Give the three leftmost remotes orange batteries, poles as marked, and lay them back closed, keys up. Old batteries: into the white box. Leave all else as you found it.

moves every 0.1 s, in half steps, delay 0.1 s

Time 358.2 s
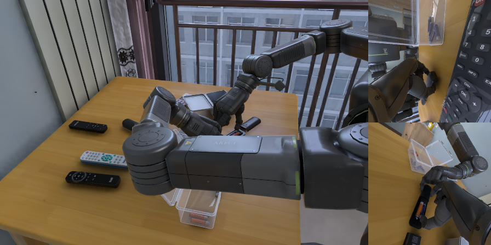C535 R528636428486598488425481436047t516503618i515586619m507543574r490540566l479539559e621583482 L518640417549576542434501575017t513474623i515430625m506455563r490457556l478458551e483586343

Rt499512497
Rt498513497
R492502485t498514496
Rt498515496
Rt498516495
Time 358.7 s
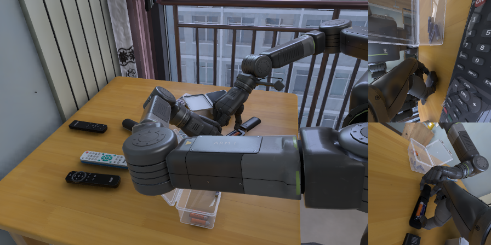C535 R528636428486598488425482436047t515503618i515586619m507543574r490540566l479539559e621583482 L518640417549577542434501575017t514474623i515430625m506455563r490457556l478458551e483586343

R492500485t498517495 L505510504
R492498485t498517495
R492496485t499518495
Rt499518494
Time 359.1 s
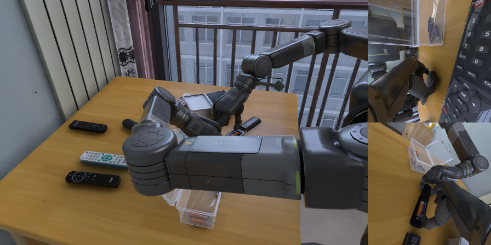C535 R528636428486598488425482436045t514505618i515586619m507543574r490540566l479539559e621583482 L517640417549577542434501575017t514474623i515430625m506455563r490457556l478458551e483586343

R492494485 Lt506462484
hold
R492492483
R492490483t501516495
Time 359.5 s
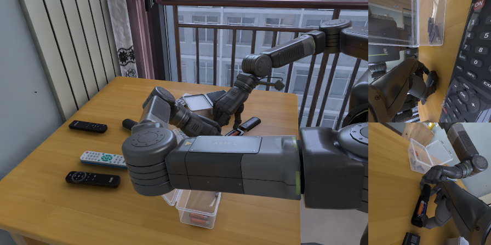C535 R528635428486598488425481436043t513507617i515586619m507543574r490540566l479539559e621583482 L517640416548577542434500575017t515474623i515430625m506455563r490457556l478458551e483585343

hold
R492490485
R492490485t502516495
R492488485
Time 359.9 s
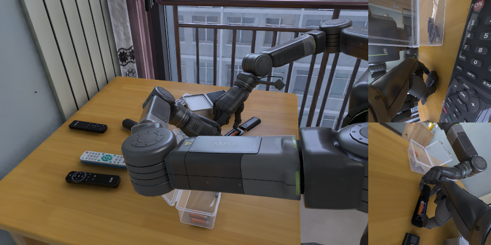C535 R528635428486598488425481436042t513507617i515586619m507543574r490540566l479539559e621583482 L517640416548577542434500575016t515474623i516429625m506455563r490457556l478458551e483585343

Rt503516495
hold
hold
hold
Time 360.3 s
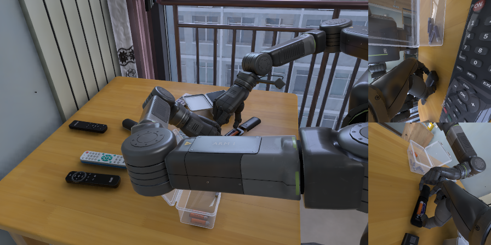C535 R528634428485598488425481436042t514507617i515586619m507543574r490540566l479539559e621582482 L517640416548577542434500575016t515474623i516429625m506455563r490457556l478458551e483585343

hold
hold
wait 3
Rt502516494
hold
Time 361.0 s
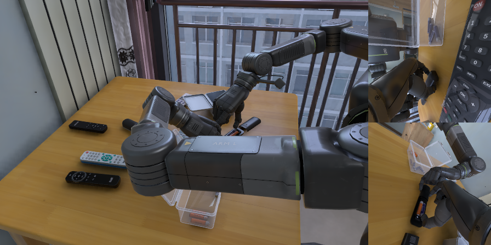C535 R528634428485598488425481436042t515508617i515586619m507543574r490540566l479539559e621582482 L517640416548577542434500575016t515474623i516429625m506455563r490457556l478458551e483585343

hold
L509514507t506454476i508548474
L509516507t507452474i509550472
L509520505t507452473i509550471
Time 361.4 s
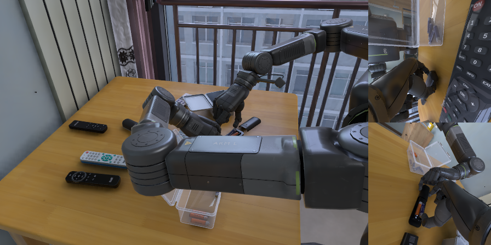C535 R528633428485598488425481436040t515509617i515586619m507543574r490540566l479539559e621582482 L517640416548577542434500575016t515473623i515429625m506455563r490457556l478458551e483585343

R494502486 L511522505
Rt501513496
hold
R494502484t501511497
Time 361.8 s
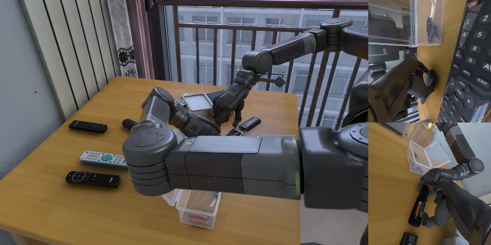C535 R528633429485598488425481436039t515511616i515586619m507543574r490540566l479539559e621582482 L517641417548576543434500575014t514470622i514426623m506455563r490457556l478458551e483586343

hold
Rt502511498
Rt502510498
R495502486
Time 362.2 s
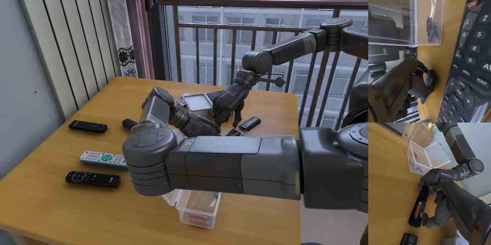C535 R527633428485598488425481436040t515510616i515586619m507543574r490540566l479539559e621582482 L516641417548576543434500575014t514469622i514425623m506455563r490457556l478458551e483586343

Rt502511498
hold
Rt502511499
hold
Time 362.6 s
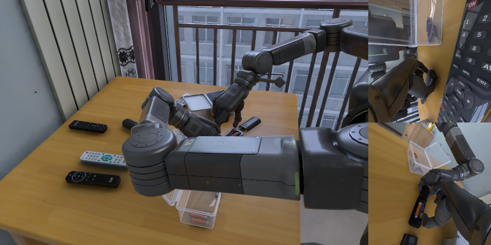C535 R527633428485598488425481436041t515509617i515586619m507543574r490540566l479539559e621582482 L516641417548576543434500575014t514469622i514425623m506455563r490457556l478458551e483586343

hold
hold
R496500491
R498500491498498501500
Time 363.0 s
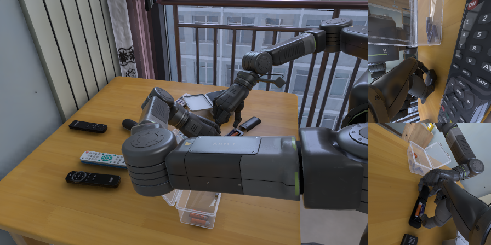C535 R527633428485598488426481436042t515508617i515586619m507543574r490540566l479539559e621582482 L516641417548576543434500575014t514469622i514425623m506455563r490457556l478458551e483586343

R500500494498496501500
R502500494497494503500
Rt502511498
R502498494498496501500t502510498
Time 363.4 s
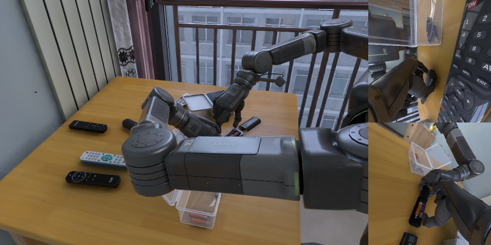C535 R528633428485598487427480434039t515510617i515586619m507543574r490540566l479539559e622582482 L516641417548576543434500575014t514469622i514425623m506455563r490457556l478458551e483586343

R501498496
Rt502508499
R501500498t501507499
R502498499
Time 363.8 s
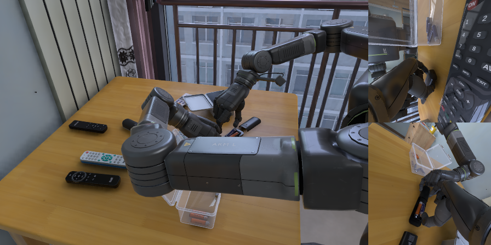C535 R528633428485598487428480433038t516511616i515586619m507543574r490540566l479539559e622583482 L516641417549576543434500575014t514469622i514425623m506455563r490457556l478458551e483586343

Rt501506500
R504500499t500505500
R504500499t500503501
R504498501
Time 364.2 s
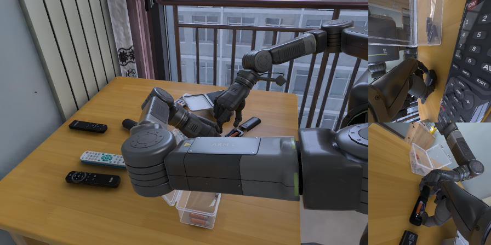C535 R529633429485598487428480433037t516512617i515586619m507543574r490540566l479539559e623583482 L516641417549576543434500575014t514469622i514425623m506455563r490457556l478458551e483586343

R504498501t500502501
R504498501t500502500
R506498502t500501500
R505498504
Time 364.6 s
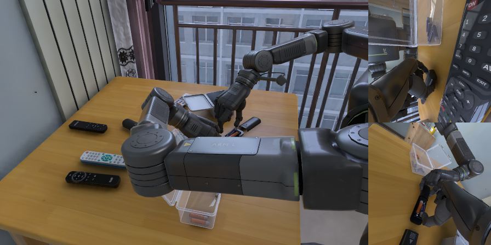C535 R529633429485598486428480433038t515511617i515586619m507543574r490540566l479539559e624583483 L517641417549576543434500575014t514469622i514425623m506455563r490457556l478458551e483586343

R505500504t500501500
R505500504t500499500
R505500504t500497500
R505498504t500497500
